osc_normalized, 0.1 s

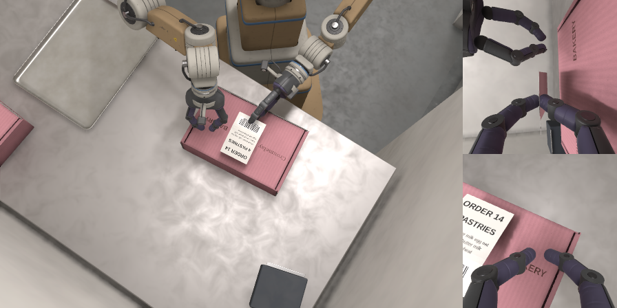R 411 -222 134, 35 -5 -94, -20 -98 -2, 10, tips 0 -13 146, 0 13 146. L 407 -102 142, 65 -75 -11, -10 6 -99, 0, tips 0 6 145, 0 -6 146. Base. Camera 758 -186 1360, -21 2 -98, 10 99 -1

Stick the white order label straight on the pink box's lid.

[0.049, 0.061, -0.025, 0.000, 0.000, 0.000, 0.84, 0.000, 0.000, 0.000, 0.000, 0.000, 0.000, -0.005, 0.002, -0.039, 0.081, 0.133, -0.001, 1.00, 0.000, 0.000, 0.000, 0.000, 0.000, 0.000, 0.000, 0.000, 0.000]
